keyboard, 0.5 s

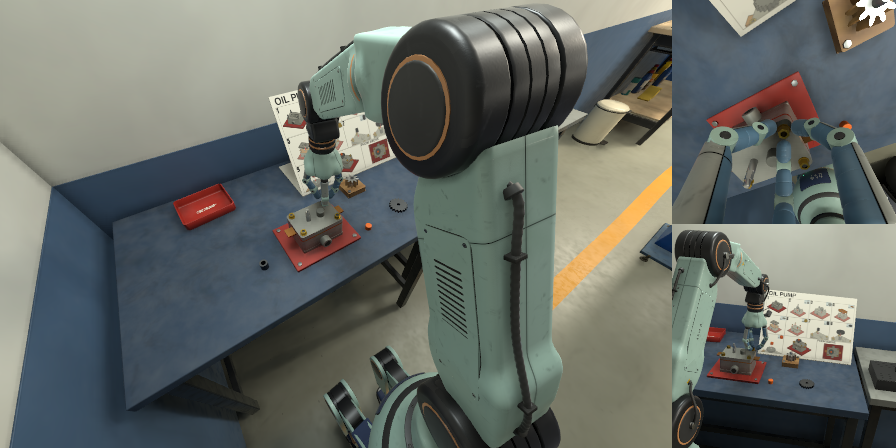R -32 454 490, -1 100 0, 91 1 -41, 20, tips 0 -18 146, 16 9 146, -16 9 146. Camera 554, 0 76 65, 100 0 0

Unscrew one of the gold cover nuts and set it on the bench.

> f5 e13
